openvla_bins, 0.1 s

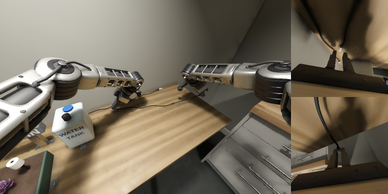R 346 -20 615, 63 50 59, -21 -63 75, 12. L -179 50 572, -64 64 42, 14 64 -76, 20. Base. Head 0 40. Camera 441, 0 -77 -64

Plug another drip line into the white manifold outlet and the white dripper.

128 128 128 128 128 128 0 128 131 130 128 128 128 47 128 128 128 128 128
